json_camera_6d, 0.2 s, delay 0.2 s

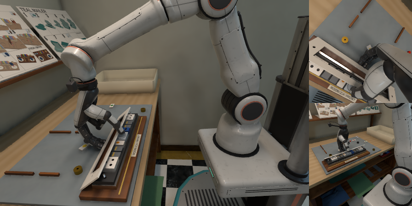R -162 124 597, 64 70 30, -76 55 35, 77, tips 21 16 177, 34 114 178, 9 115 177, -14 57 90, -30 56 81. Base. Camera 429, -6 -89 -45
{"arm": {"position": [-0.162, 0.124, 0.597], "rotation": [-0.082, 0.452, -0.888, -0.761, 0.547, 0.349], "gripper": 0.077, "thumb": [0.021, 0.016, 0.177], "index": [0.034, 0.114, 0.178], "middle": [0.009, 0.115, 0.177], "ring": [-0.014, 0.057, 0.090], "little": [-0.030, 0.056, 0.081]}, "base": [0.000, 0.000, 0.000]}

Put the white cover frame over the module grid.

{"arm": {"position": [-0.163, 0.114, 0.592], "rotation": [-0.082, 0.450, -0.889, -0.762, 0.546, 0.347], "gripper": 0.062, "thumb": [0.022, 0.035, 0.175], "index": [0.033, 0.103, 0.177], "middle": [0.009, 0.104, 0.175], "ring": [-0.014, 0.058, 0.085], "little": [-0.029, 0.058, 0.076]}, "base": [0.000, 0.000, 0.000]}
